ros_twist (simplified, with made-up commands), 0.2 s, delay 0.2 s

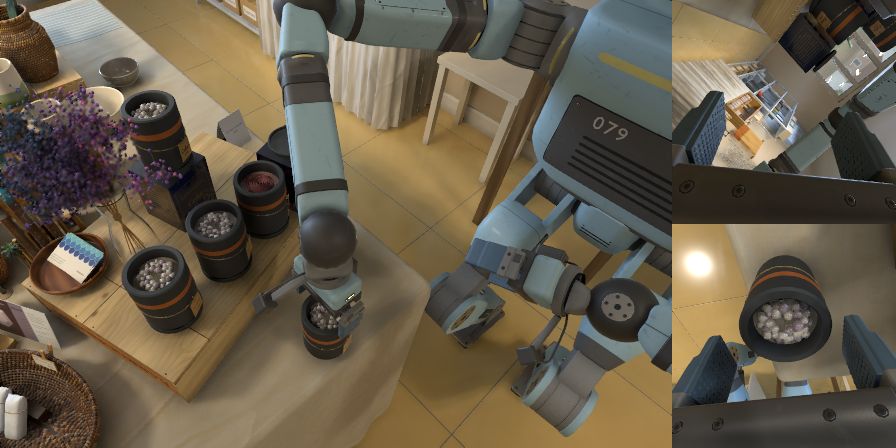R 616 -208 890, 0 0 -100, 0 -100 0, 94. L 423 -62 980, 10 -92 -37, 56 -25 79, 94. Camera 841 47 1515, -43 -46 -78, -75 67 2

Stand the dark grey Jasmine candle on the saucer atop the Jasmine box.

right_twist: {linear: {x: 0.004, y: -0.002, z: -0.041}, angular: {x: 0.00, y: 0.00, z: 0.00}}
right_gripper: {position: 0.094}
left_twist: {linear: {x: 0.000, y: -0.001, z: 0.000}, angular: {x: 0.00, y: 0.00, z: 0.00}}
left_gripper: {position: 0.094}
